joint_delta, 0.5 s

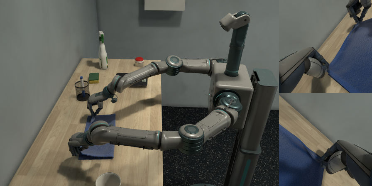R joints 99 -12 72 37 -88 -58 66, 728 148 42, 18 4 -98, 97 18 19, 0, tips 15 40 122, 24 53 121, 6 51 122, -8 28 64, -17 31 56. L joints 98 62 81 61 100 55 137, 693 423 43, 17 -6 -98, -93 33 -18, 0, tips 18 -53 117, 20 -61 122, 5 -51 123, -12 -48 119, -27 -50 106. Torso joints 745. Camera 280 1211 874, 16 -83 -53, -98 -19 0

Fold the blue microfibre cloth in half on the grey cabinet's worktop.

R500500500499500501499500t505536479i495481491m499484490r500500500l501500501 L481495502489515483489500t503479486i500525490m499509495r500499500l500499500
